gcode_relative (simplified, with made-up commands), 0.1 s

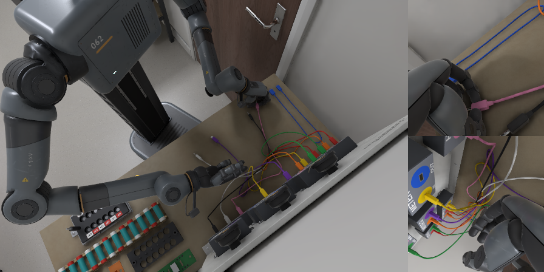R 543 -74 178, 50 81 32, 17 27 -95, 25, tips 17 26 124, 25 67 125, 6 67 125, -13 40 66. L 456 222 -2, 14 -10 -99, -57 -82 0, 1, tips 17 -32 107, 25 -55 109, 6 -44 68, -13 -40 60. Base. Camera 587 -229 911, -25 23 -94, 82 56 -8

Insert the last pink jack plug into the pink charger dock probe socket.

T1 G91 G1 X0.0 Y0.0 Z0.0 A0.0 B0.0 C0.0 S24.9
T2 G91 G1 X0.0 Y0.0 Z0.0 A0.0 B0.0 C0.0 S0.0
T2 M100 (middle) 0.0 0.0 -1.4
T2 M100 (ring) 0.0 -0.5 -0.9
